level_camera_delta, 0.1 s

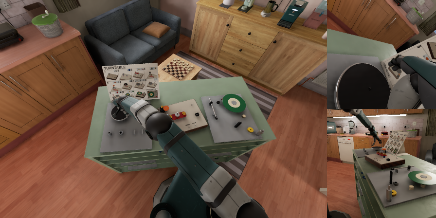R -298 823 507, 2 100 2, -68 0 73, 96, tips 15 -37 106, 21 130 107, 4 130 108. Base. Head 32 58. Camera 903, 0 85 53, 100 0 0

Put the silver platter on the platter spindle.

R484509502501499501500t500500501i500500501m500500500 E501500
